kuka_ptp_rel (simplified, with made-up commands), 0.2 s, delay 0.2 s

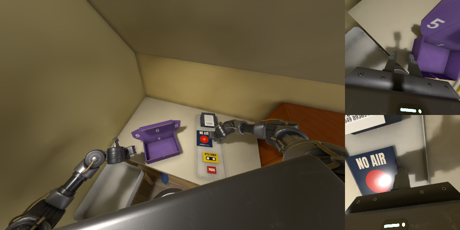R joints 39 47 -84 69 -32 -26 117, 472 -447 19, 24 -9 -97, -34 -94 0, 0. L joints 17 29 -43 104 -48 -65 101, 468 179 137, 43 -10 -90, 6 -99 14, 30. Torso joints 946. Base. Camera 124 -19 875, 61 -15 -78, -24 -97 0

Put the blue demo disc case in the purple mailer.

R: PTP_REL {A1 -0.52, A2 2.16, A3 1.18, A4 1.81, A5 1.11, A6 3.38, A7 -0.13}
L: PTP_REL {A1 0.06, A2 -0.09, A3 -0.02, A4 -0.11, A5 -0.04, A6 -0.05, A7 0.00}
